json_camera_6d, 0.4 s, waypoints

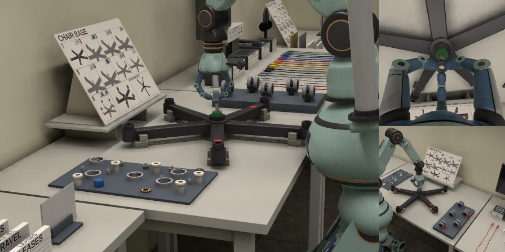R 76 -78 1925, 3 96 26, -84 17 -52, 19, tips 0 -19 132, 15 8 132, -15 8 132. Base. Camera 582, -2 -96 -28
{"arm": {"position": [0.076, -0.078, 1.925], "rotation": [0.544, 0.207, -0.813, -0.839, 0.166, -0.518], "gripper": 0.019, "thumb": [0.000, -0.019, 0.132], "index": [0.015, 0.008, 0.132], "middle": [-0.015, 0.008, 0.132]}, "base": [0.000, 0.000, 0.000]}

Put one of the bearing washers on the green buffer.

{"arm": {"position": [0.083, -0.068, 1.924], "rotation": [0.543, 0.206, -0.814, -0.839, 0.167, -0.518], "gripper": 0.004, "thumb": [0.000, -0.017, 0.131], "index": [0.012, 0.005, 0.130], "middle": [-0.012, 0.007, 0.129]}, "base": [0.000, 0.000, 0.000]}
